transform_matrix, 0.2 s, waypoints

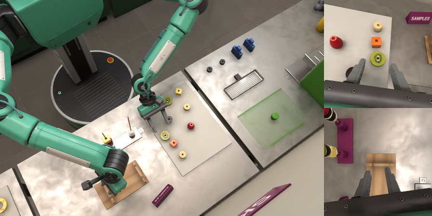R 755 -266 913, 2 -34 -94, -100 -8 1, 30. L 674 51 844, 70 -7 -71, -10 -99 0, 54. Base. Camera 956 -197 1936, -29 26 -92, 63 78 2
right matrix: 0.076 -0.997 0.021 0.755 -0.936 -0.078 -0.342 -0.266 0.343 0.006 -0.939 0.913; gripper: 0.030
left matrix: 0.704 -0.100 0.703 0.674 -0.073 -0.995 -0.069 0.051 0.707 -0.002 -0.707 0.844; gripper: 0.054
base: 0.000 0.000 0.000

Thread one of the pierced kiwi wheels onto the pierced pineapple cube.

right matrix: 0.076 -0.997 0.021 0.755 -0.936 -0.078 -0.342 -0.266 0.343 0.007 -0.939 0.912
left matrix: 0.703 -0.101 0.704 0.697 -0.073 -0.995 -0.071 0.048 0.707 -0.001 -0.707 0.822
